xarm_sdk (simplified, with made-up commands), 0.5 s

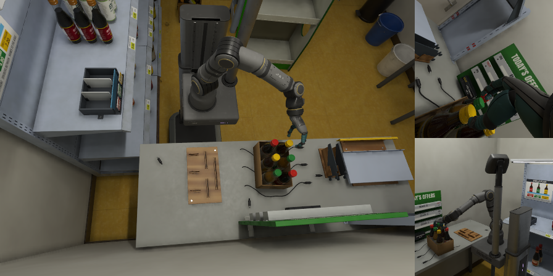R 351 373 229, 40 -8 -91, 87 35 35, 48, tips 12 9 105, 17 70 105, 3 70 105. Base. Camera 650 -109 1098, -34 11 -93, 7 99 9
arm.set_servo_cartesian([350.5, 373.0, 229.0, 159.2, 12.3, 107.4])
arm.set_gripper_position(508)
arm.move_thumb(12.5, 9.2, 104.6)
arm.move_index(17.5, 69.8, 105.4)
arm.move_middle(3.1, 70.1, 105.3)
base.move(0.0, 0.0, 0.0)

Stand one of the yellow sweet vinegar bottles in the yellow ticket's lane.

arm.set_servo_cartesian([352.7, 369.8, 206.1, 159.2, 12.3, 107.4])
arm.set_gripper_position(512)
arm.move_index(17.5, 69.3, 105.5)
arm.move_middle(3.1, 69.9, 105.3)
